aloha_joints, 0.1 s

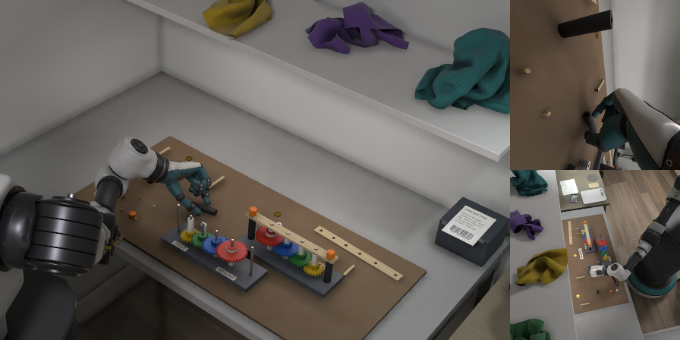R joints 47 -10 36 -62 -65 29, 640 -261 25, -20 -64 -75, 95 -30 -1, 16, tips 15 25 124, 15 69 126, 6 44 74, -10 40 66, -21 39 60. Torso joints 308. Base. Camera -853 -563 1263, 80 10 -60, 16 -99 5
[0.815, -0.170, 0.626, -1.076, -1.140, 0.500, 0.17, 0.015, 0.025, 0.124, 0.015, 0.069, 0.126, 0.006, 0.044, 0.074, -0.010, 0.040, 0.066, -0.021, 0.039, 0.060, 0.308, 0.000, 0.000, 0.000]

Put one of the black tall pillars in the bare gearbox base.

[0.856, -0.177, 0.494, -1.181, -1.140, 0.570, 0.17, 0.015, 0.025, 0.124, 0.014, 0.069, 0.126, 0.006, 0.044, 0.074, -0.010, 0.040, 0.065, -0.021, 0.039, 0.060, 0.308, 0.000, 0.000, 0.000]
